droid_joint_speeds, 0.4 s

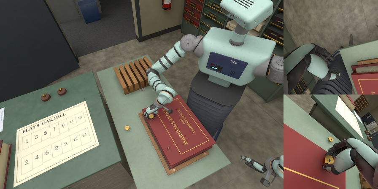R joints 41 40 -34 114 78 -149 146, 493 -234 910, 0 1 -100, 72 -69 0, 20, tips 11 23 104, 20 53 104, 4 58 105. L joints 90 72 -87 86 153 -104 151, 487 263 1008, -20 -76 -61, 18 -64 74, 30, tips 12 -18 104, 17 -60 105, 3 -60 105. Torso joints 260. Base. Camera 860 62 1736, -45 -43 -78, -60 80 -9

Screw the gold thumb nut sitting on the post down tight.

[0.55, 0.37, -0.72, -0.12, 0.70, 0.00, 1.04, 1.00, 0.004, 0.000, 0.000, 0.001, -0.004, 0.000, 0.000, 0.000, 0.000, 0.00, 0.00, 0.00, 0.01, 0.00, 0.00, 0.00, 0.63, 0.000, 0.000, 0.000, 0.000, 0.000, 0.000, 0.000, 0.000, 0.000, 0.000, 0.000, 0.000, 0.000]
